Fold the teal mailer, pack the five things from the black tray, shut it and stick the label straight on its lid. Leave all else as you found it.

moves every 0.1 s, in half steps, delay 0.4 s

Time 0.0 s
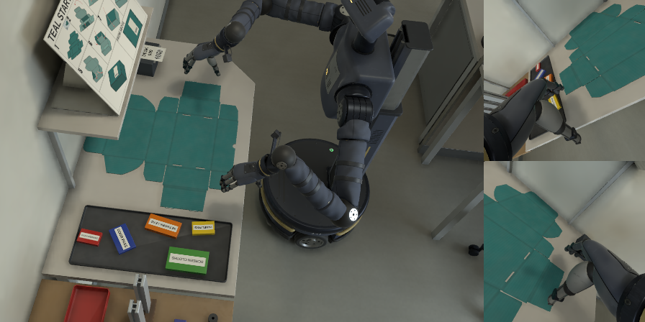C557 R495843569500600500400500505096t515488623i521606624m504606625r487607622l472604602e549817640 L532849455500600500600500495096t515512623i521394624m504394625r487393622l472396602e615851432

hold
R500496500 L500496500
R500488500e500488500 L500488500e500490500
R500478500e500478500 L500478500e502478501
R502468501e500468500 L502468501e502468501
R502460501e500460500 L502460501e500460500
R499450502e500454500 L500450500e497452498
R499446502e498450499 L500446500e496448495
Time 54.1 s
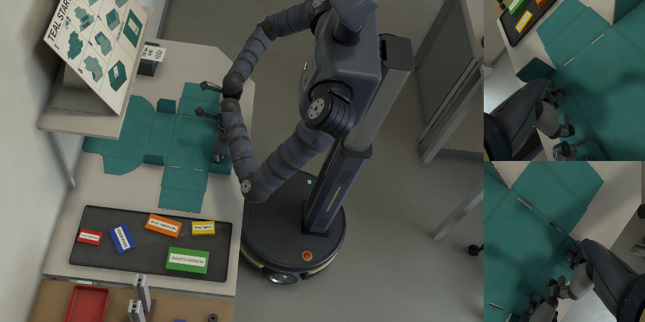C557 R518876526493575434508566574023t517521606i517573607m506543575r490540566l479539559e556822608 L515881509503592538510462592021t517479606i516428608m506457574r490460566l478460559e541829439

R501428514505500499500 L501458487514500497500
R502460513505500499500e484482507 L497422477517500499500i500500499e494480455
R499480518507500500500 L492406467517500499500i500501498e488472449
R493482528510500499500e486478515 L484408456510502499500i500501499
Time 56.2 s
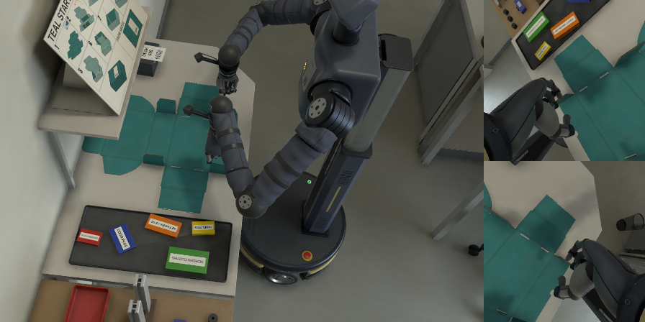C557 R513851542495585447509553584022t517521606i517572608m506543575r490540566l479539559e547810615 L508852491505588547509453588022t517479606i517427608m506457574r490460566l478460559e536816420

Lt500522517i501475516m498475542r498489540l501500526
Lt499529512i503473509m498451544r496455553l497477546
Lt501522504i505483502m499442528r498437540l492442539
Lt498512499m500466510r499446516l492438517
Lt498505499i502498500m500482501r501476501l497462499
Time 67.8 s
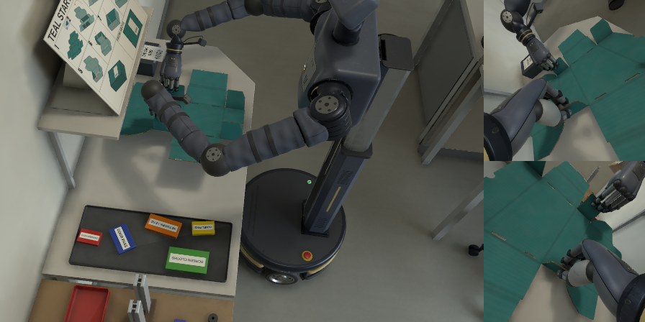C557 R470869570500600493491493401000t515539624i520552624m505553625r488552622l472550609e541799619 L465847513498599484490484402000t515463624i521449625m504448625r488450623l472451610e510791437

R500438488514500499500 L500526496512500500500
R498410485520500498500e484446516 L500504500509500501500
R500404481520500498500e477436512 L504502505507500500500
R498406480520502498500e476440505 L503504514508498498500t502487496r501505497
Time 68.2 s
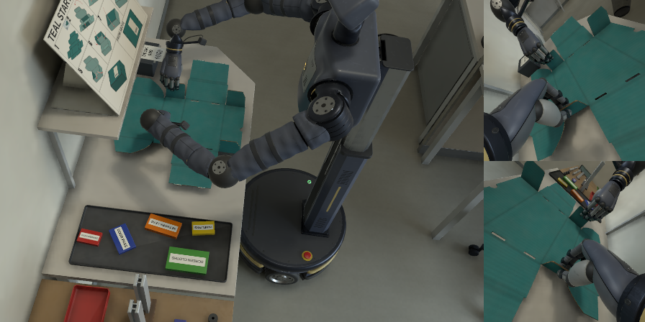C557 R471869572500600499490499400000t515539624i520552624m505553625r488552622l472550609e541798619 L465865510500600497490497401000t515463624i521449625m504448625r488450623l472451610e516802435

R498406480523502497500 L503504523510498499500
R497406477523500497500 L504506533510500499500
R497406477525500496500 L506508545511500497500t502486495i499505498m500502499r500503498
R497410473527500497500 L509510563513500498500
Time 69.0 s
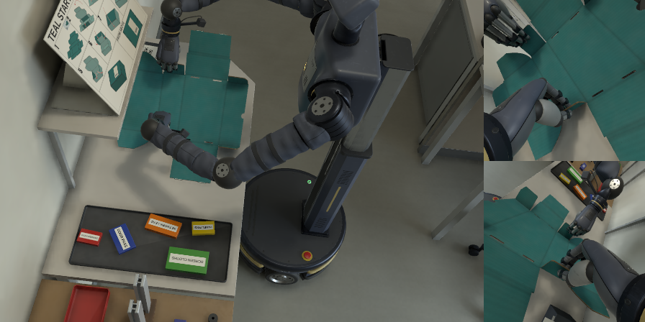C557 R470832565503595530491530405000t515539624i520552624m505553625r488552622l472550609e532776620 L465868517501599514490514401000t516464624i521450625m504449624r488451621l472451610e518807439

R499520509490500501500e510514515 L500502469495500501500
R504556525473500503500 L494498420487500502500
R503576530467500504500 L492496407484500500500e499482432
R502590529470500503500 L493496417484500500500e495480441
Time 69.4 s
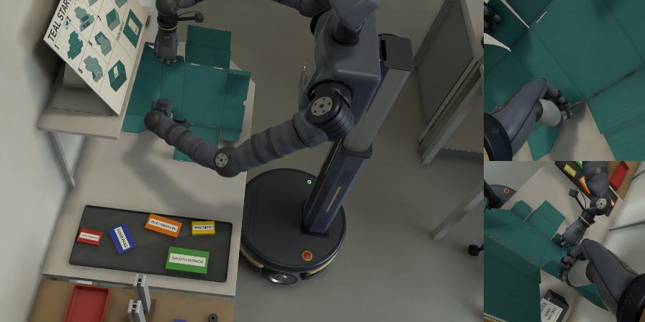C557 R470816560505587549492549413000t515539624i520553625m505553625r488553622l472550609e524765611 L467870535502597523490523403000t515464624i520450625m504449624r487451621l472451610e518811452

R500596528473500503500 L492496435486500501500e499482458
R496596526473502503500 L491496453487500502500e498484476
R495596525475502504500 L490498466488500500500
R494594522477500503500 L489498479488500500500
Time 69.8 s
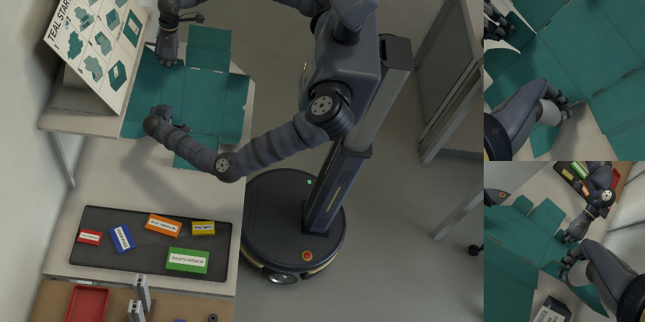C557 R470826563503593536491536407000t515539624i520553625m505553625r488553622l472550609e529772617 L466869523501599517490517402000t515463624i521449625m504449624r487450621l472451610e519809443

R494584518482500503500 L489498491490500501500
R494578515485500502500 L491498499493500500500
R495574516485500502500 L493500500493500500500
R496556511487502502500e502526485 L495500501495498501500
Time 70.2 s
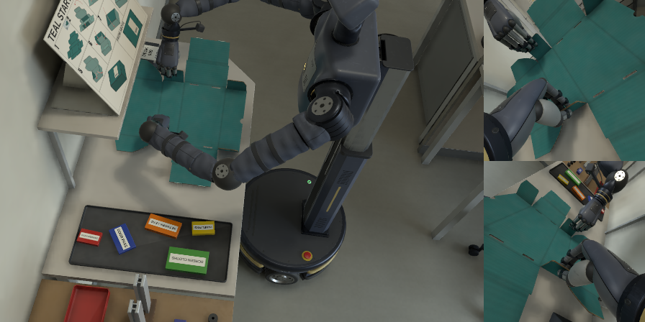C557 R469847568502599516491516402000t515539624i520553625m505553625r488553622l472550609e536785621 L464869511501600508490508401000t515463624i521449625m504449624r487450621l472451610e518805436

R499526506i500494498m500497499
hold
hold
hold
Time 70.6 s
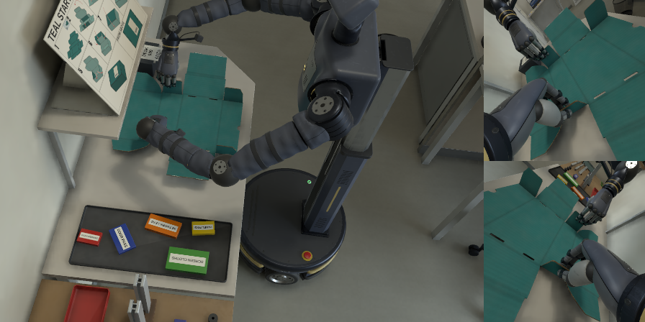C557 R468865571500600503491503400000t515539624i520553625m505553625r488552622l472550609e538796618 L462868510500600501490501401000t515463624i521449625m504449624r487450621l472451610e516803438

R500500500 Lt501487496m501503498r501502499
Rt501510497i500496498m500498499
R500498500t500503499i500499500m500499500r500499500
Rt500499500i500501500m500501500r500501500l500501500
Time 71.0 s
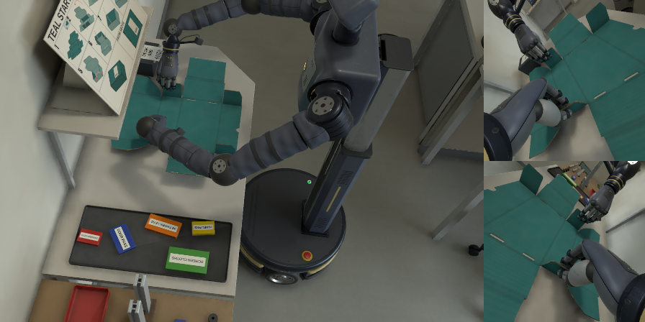C557 R468869572500600500490500400000t515539624i521552625m504553626r488552622l472550609e538797617 L461868510500600500491500400000t515463624i521449625m504449624r487449621l472451610e516803438

R500496500t500498500i500502500m500502500r500502500l500503500
R501490498501500503500t500497500i500504500m500504500r500504500l500504500
R509466496501500514500t500496500i500505500m500505500r500505500l500505500
R522446490503500527500t500493500i500509501m500509500r500511500l500513500
R544458468505500535500t500494500r500508499l500511500
R560484445505500535500t500496500r500506499l500509500
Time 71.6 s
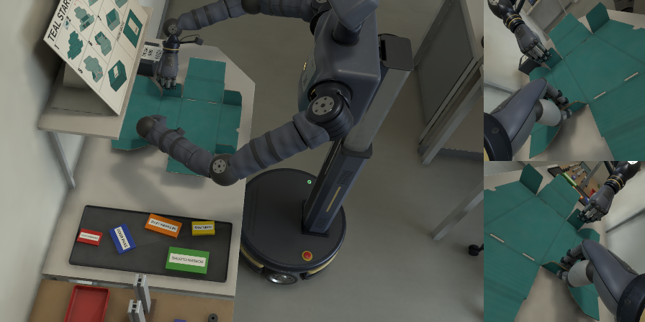C557 R467868572500600500490500401002t515537624i521554625m504554626r488554622l472551609e538797617 L461868510500600500491500400000t515463624i521449625m505448624r488449621l472451610e516803438

R568504429501498533500i500502500l500504500 L501500498
R566514420500498531500r500501500 L499500497
R562528418502500524500
R557538420502500520500
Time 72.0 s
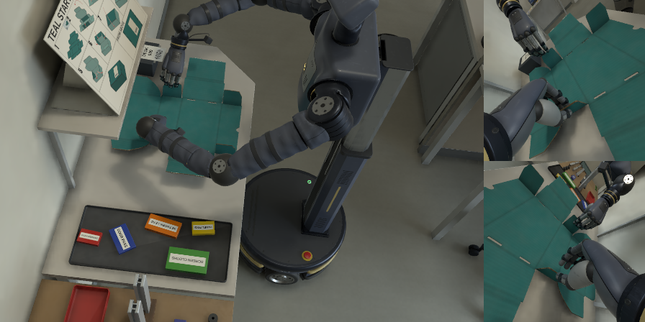C557 R472860569482598503490501401017t515531624i521562626m504562626r488563622l472563609e547794628 L461868510500600500491500400000t515463624i521449625m505448624r488449621l472451610e516803438

R551544421500500516500 L499500502
R546546423500500516500
R542548429501500514500
R535548442502500513500
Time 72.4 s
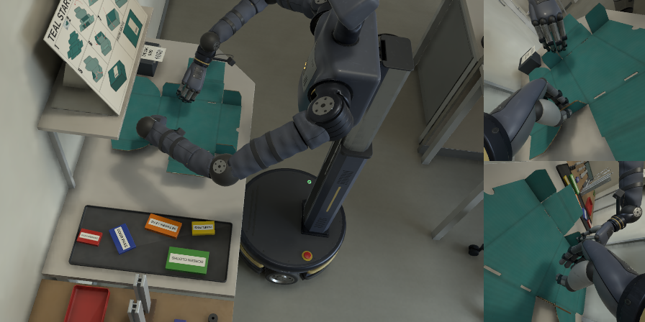C557 R485863553460592505490501401020t515529624i521564626m504564626r488565621l472567609e555798632 L461868510500600500491500400000t515462624i521449625m505448624r488449621l472451610e516803438

R519548467
R508542491
R502526501
hold
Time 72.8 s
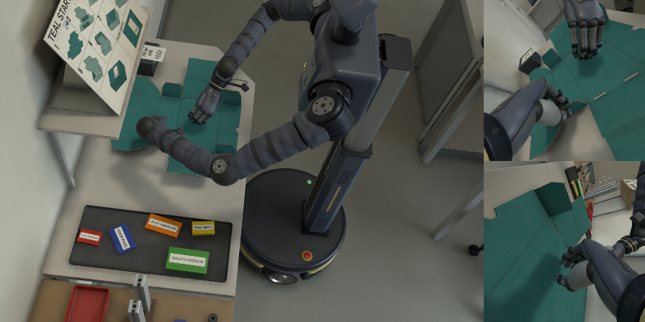C557 R495873536450587505490500401020t515529624i521564626m504564626r488565621l472567609e560812624 L461868510500600500491500400000t515462624i521449625m505448624r488449621l472451610e516803438

R501514505i501503501
hold
Ri501504501 L500500500499500502500t502484494i499507497m500505497r500501499
L508496498499500513500t503482493i499509496r500502499
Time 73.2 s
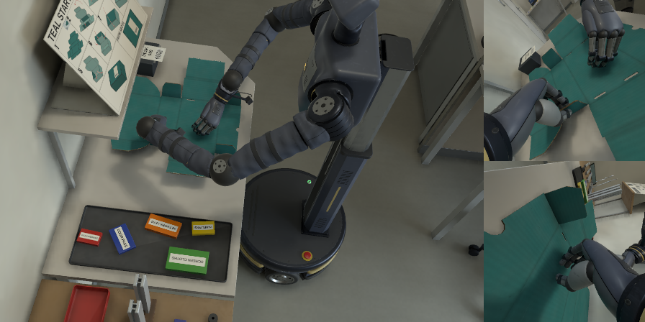C557 R498879531447585504490499400019t515529624i520562625m504564626r488565621l472567609e563818619 L461868510500600500491500400000t515462624i521449625m505448624r488449621l472451610e516803438

Ri501505502 L517494499501500526500
Ri502506502 L524492495503500530500t503482493i500510496m500506497r501502499
R500514504 L528492496505500531500
Ri502507502 L529494498504500533500
L532496501502500532500
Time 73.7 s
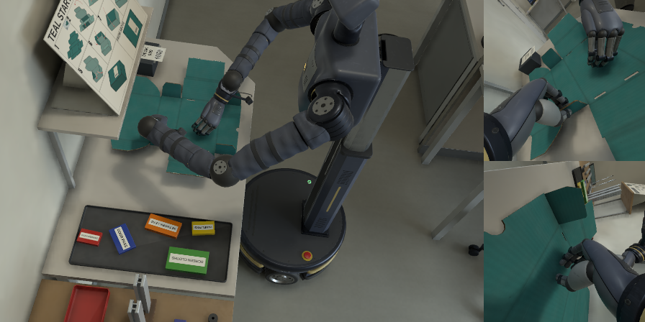C557 R498879531447585504490499400019t515529624i520562624m504564626r488565621l472567609e563819619 L462868510495600500491499400000t515462624i520449625m505448624r487449621l472451610e517804436

Ri501508502 L535498500503500530500
Ri501509502 L536500498504500525500
L536504498502500520500
L535508500501500514500t503481493r500501500
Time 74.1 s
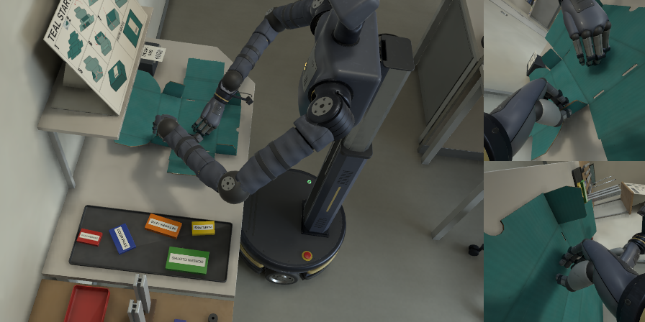C557 R498879530447585504490499400019t515529624i521561625m504564626r488565621l472567609e563819619 L466866509471596502491500400000t515462624i522449625m504449624r488449621l472451610e523805424

Ri501509503 L533514499
Ri501510503 L532520498500500500500
L530526497
L527534497t506481493
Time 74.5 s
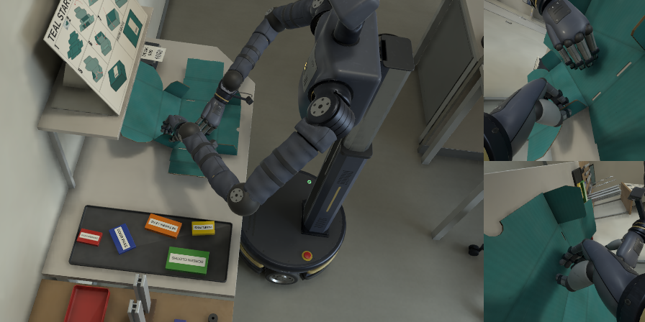C557 R498879530447585504490499400019t515529624i521562624m504564626r488565621l472567609e563818619 L472865509453588504491500400000t515462624i522449625m504449624r488449621l472451610e530807416

Ri502511502 L523540497499500495500
L521544496498500492500t507481492l501501499
L515546495498500492500
R497516505 L509544496498500492500
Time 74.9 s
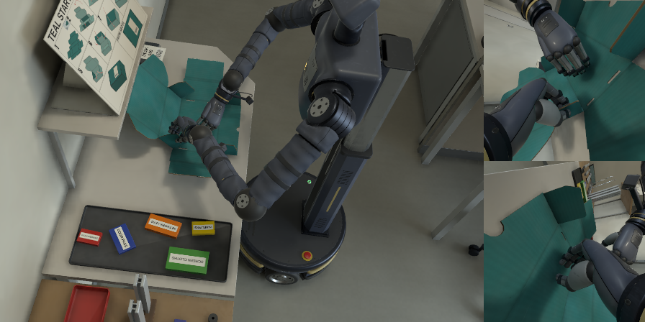C557 R498879531447585504490499400020t515529624i521563625m504564626r488565621l472567609e563818619 L479867509449586505491501400000t513462624i522449625m504449624r488449621l472451610e534810414

Ri502511502 L503534495
R496516502
hold
hold
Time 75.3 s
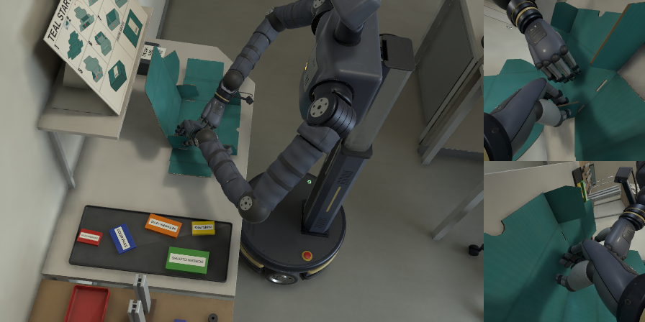C557 R498879531447584504490499400020t515529624i521564625m504564626r488565621l472567609e563818619 L484872509451587506490501401000t515462624i522449625m504449623r488449621l472451609e537812414

L494516490498494499500t504478491i498514494
L495518488498492499500t506467483i497520491m501509496r500503499
L497518489t506465481i497521490m501510495
Lt506464480i497521489l500502499
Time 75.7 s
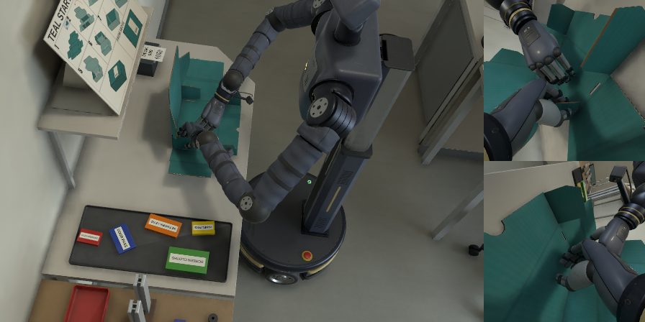C557 R498879531447584504490499400020t515529624i521564625m504564626r488565621l472567609e563818619 L485875509452588506490501401000t516461623i522448626m504449623r488449621l473451609e537813414

Lr501504498
hold
R500510504t500498500i501513502m500502500r500502500l500502500
R509480512503498499500
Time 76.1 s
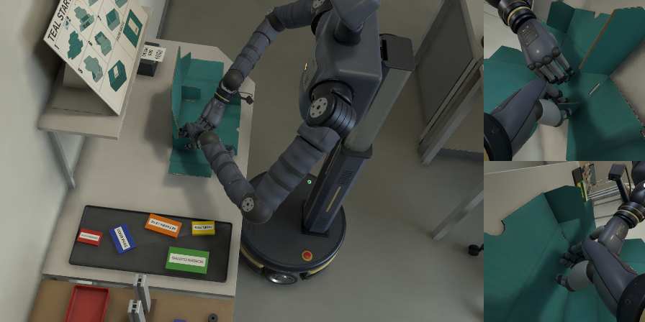C557 R498879531447584504490499400021t515529624i521564625m504564626r488565621l472567609e563818619 L486875509451587504492501400000t516461623i522449626m505449624r488449621l473450609e539814414

R520444521503496499500i501512502
R527424532502496504500i500498500
R536430542501496505500i499491499
R542446558501498510500i499490498 L495514492498498496500
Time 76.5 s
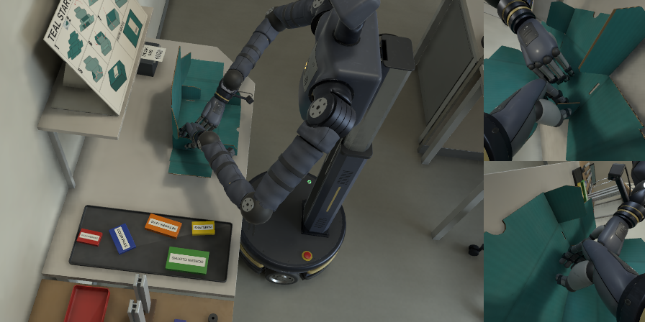C557 R499879532447585505490499400024t515528624i521570626m504565626r488566621l472568609e563818619 L486875509451587504492501400000t516461623i521449625m506449624r488449621l472450609e539814414

R545462569502500515500
R548472572502500520500
R549476574500500519500
R558484567501500517500
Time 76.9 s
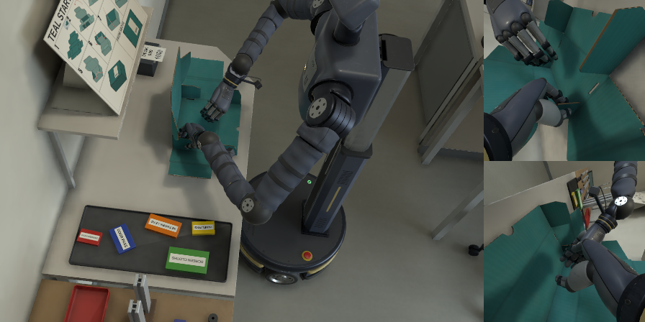C557 R506863539444583504493500400026t515527624i522570627m504566626r488567621l472569609e567811629 L486875509452587504492501400000t516461623i521449625m506449624r488449621l472451609e539814414

R565492559502500515500
R566498549502500513500
R565504539501500510500e564448517
R550506525500500507500e538460511
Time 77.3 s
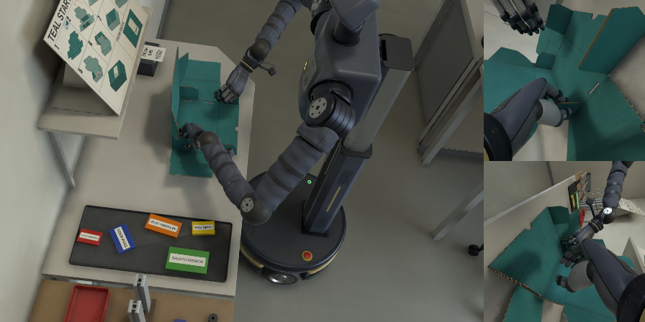C557 R517857556433574504493500400024t515527624i521566625m504566626r488567621l472569609e585799642 L485875509452588504492500400000t516461623i521449625m506449623r488450621l473451609e539814414

R522504511
R502502501
R497500501
Lt507465480i497522488r500502499l501502500
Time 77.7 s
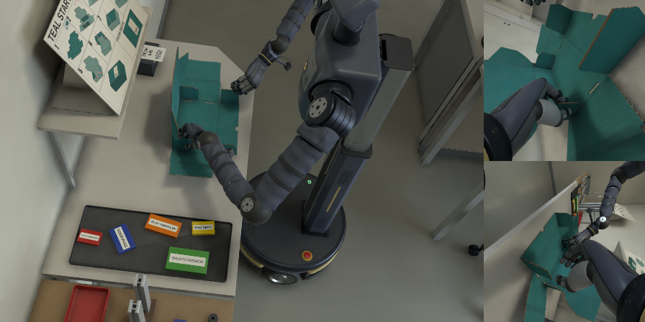C557 R531856566427568505493500400024t515527624i521566625m504566626r488567621l472569609e602787648 L485875509452588504492500400000t516461623i521449625m506449623r488450621l473451609e539814414

hold
R487516502
R468542507500496500500
R458556508500494500500
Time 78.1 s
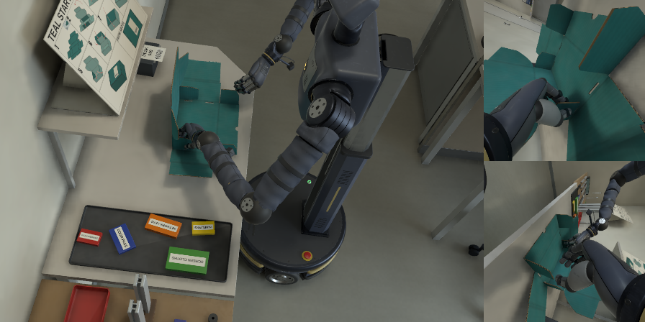C557 R533856566426567505493500400024t515527624i521566625m504566626r488567621l472569609e604785649 L485875509452588504492500400000t516461623i521449625m506449623r488450621l473451609e539814414

R460554504
R473538503
R488516500
hold
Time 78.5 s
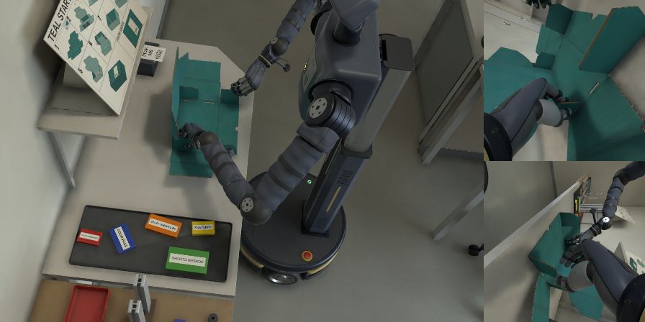C557 R529862567426567504495500400024t515527624i521566625m504566626r488567621l472569609e603788648 L485875509452588504492500400000t516461623i522449625m506449623r488450621l473451609e539814414

R498500499
hold
Rt500505500i500495500m500494500r500495500l500495500
hold
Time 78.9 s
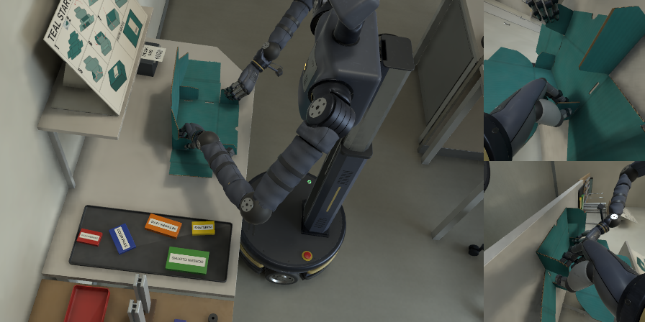C557 R524868568426567503496500400024t515527624i521566625m504566626r488567621l472569609e600794645 L485875509452588504492500400000t516460623i522449625m506449623r488450621l473451609e539814414

Rt500505500i500495500m500494500l500495500
Rt500505500i500495500m500494500r500495500l500495500
Rt500504500i500495500m500494500r500495500l500495500
Rt500505500i500495500m500494500r500495500l500495500
Rt500505500i500494500m500494499r500495500l500495500
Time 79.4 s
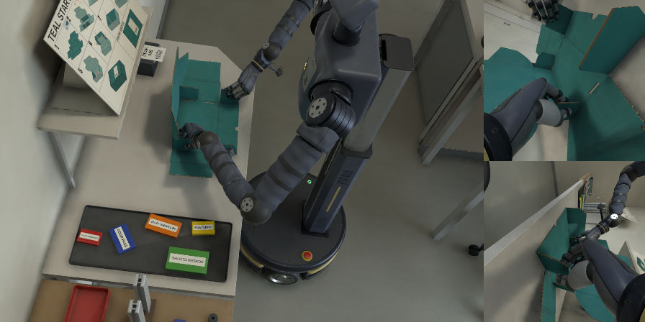C557 R524868568426567503496500400016t515531624i521562625m504561626r488563621l472564609e600794645 L485875509452588504492500400000t517460623i522449625m506449623r488450621l473451609e539814414

Rt500505500i500495500r500495500l500495500
Rt500505500i500495500r500495500l501495500
Rt501510497i499495498m500497499r500493500l501494500
Rt502520491i499490495m500495497
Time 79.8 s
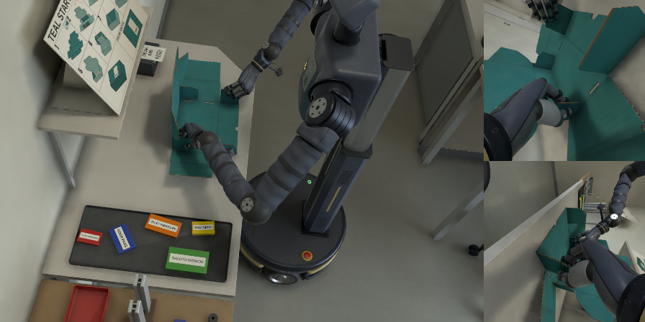C557 R524868568426567503496500400004t515536625i521557626m504554626r488557621l472558609e600794645 L485875509452588504492500400000t517460623i522449625m506449623r488450621l473451609e539814414

Rt503528486i499486493m500492496
Rt503526487i499486493m501492495r501496498
Rt503527488i498485494m501491496r501496498l500499500
Rt503526488
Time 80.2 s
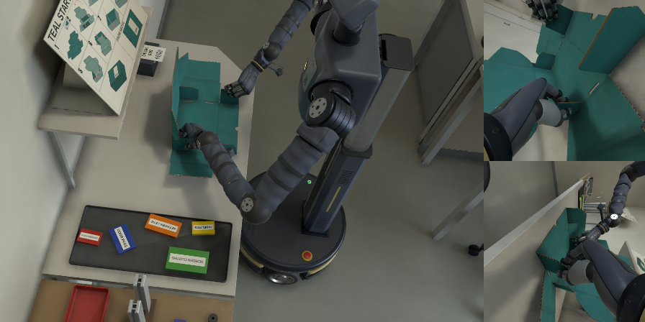C557 R524868568426567503496500400000t515539625i521553626m504552626r487550622l472552609e600794645 L485875509452588504492500400000t516460623i522449625m506449623r488450621l473451609e539814414

hold
hold
hold
R492496498500500488500
R483490497499500478500
